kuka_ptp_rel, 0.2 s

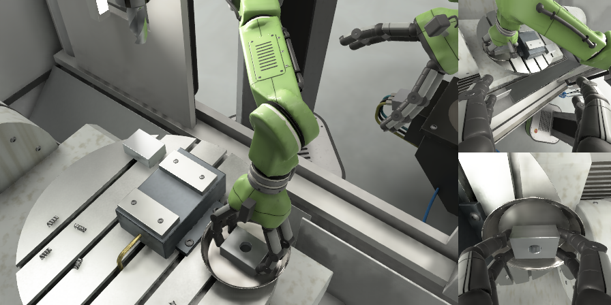R joints 3 45 17 29 17 -94 -19, 722 -282 37, 20 -20 -96, 71 70 0, 64, tips 18 -40 146, 18 40 146, -18 40 146, -18 -39 146. L joints -9 31 37 53 108 -144 110, 583 -67 254, -12 -71 -69, -91 -20 36, 126, tips 18 74 147, 18 -74 147, -18 -74 147, -18 74 147. Torso joints 791. Camera 1076 -372 742, -62 10 -78, 16 99 1

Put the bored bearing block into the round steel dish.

R: PTP_REL {A1 0.00, A2 0.09, A3 -0.09, A4 -0.07, A5 -0.03, A6 0.06, A7 -0.02}
R: GRIP(64.8)
R: SET_thumb({thumb_x 0.0, thumb_y -10.1, thumb_z 1.0})
R: SET_index({index_x 0.0, index_y 14.1, index_z 1.0})
R: SET_middle({middle_x 0.0, middle_y 14.1, middle_z 1.0})
R: SET_ring({ring_x 0.0, ring_y -14.3, ring_z 1.1})
L: PTP_REL {A1 0.00, A2 0.06, A3 -0.05, A4 -0.04, A5 -0.03, A6 0.03, A7 -0.04}
